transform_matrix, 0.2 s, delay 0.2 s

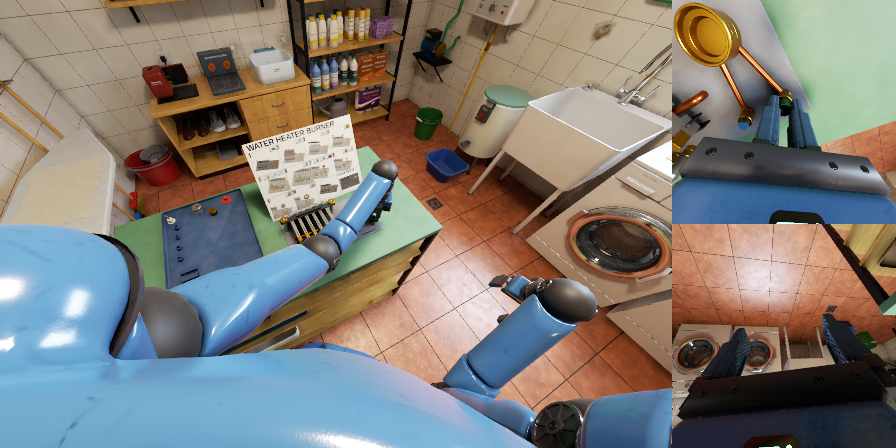R 389 -410 997, 37 -23 -90, 53 85 1, 94. L 626 -9 921, 0 0 -100, 3 -100 0, 16. Base. Camera 100 16 1608, 55 13 -82, 23 -97 0
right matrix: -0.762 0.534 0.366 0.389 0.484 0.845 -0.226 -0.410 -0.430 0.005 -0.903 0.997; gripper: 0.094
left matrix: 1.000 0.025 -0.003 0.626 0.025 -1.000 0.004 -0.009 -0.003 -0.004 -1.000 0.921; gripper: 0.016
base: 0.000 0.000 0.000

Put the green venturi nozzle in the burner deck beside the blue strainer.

left matrix: 1.000 0.025 0.007 0.626 0.025 -1.000 -0.002 -0.009 0.007 0.002 -1.000 0.916; gripper: 0.000
